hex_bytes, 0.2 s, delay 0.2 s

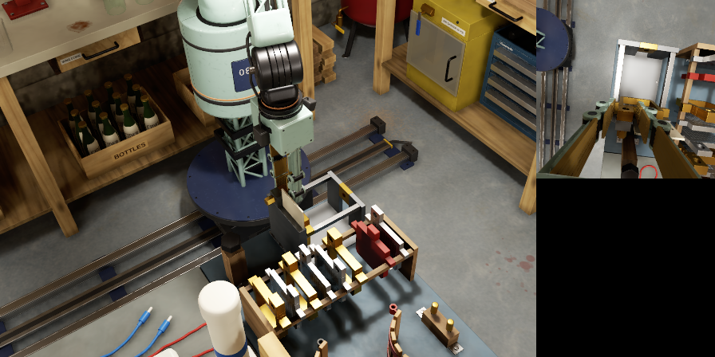R -40 1054 979, 0 100 -1, 52 -1 -85, 44. Base. Camera 1227, -6 72 69, 100 8 0

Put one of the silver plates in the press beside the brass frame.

7FF80970D800800800BF5800800800
